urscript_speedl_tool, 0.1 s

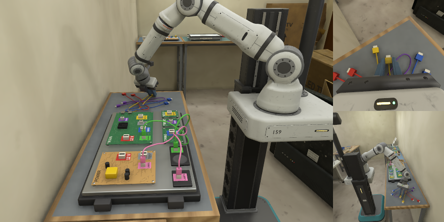R -78 442 1218, 28 80 52, 89 -1 -46, 19. Base. Camera 468, 0 41 91, 100 1 0

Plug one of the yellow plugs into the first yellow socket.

speedl(in_tool([0.028, 0.026, -0.164, 0.24, -0.16, -0.38]), a=5)
rq_move(255)
set_base([0.000, 0.000, 0.00])
